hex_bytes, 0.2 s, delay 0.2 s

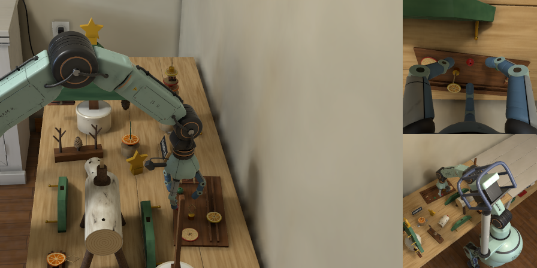R 28 1083 1258, 0 100 0, 33 0 94, 66, tips 0 -41 147, 36 20 146, -36 21 146. Base. Camera 1147, 5 57 82, 100 -8 0

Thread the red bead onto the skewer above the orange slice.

8068098BB800800800BF18008228017E87EF8008187F2800800800800
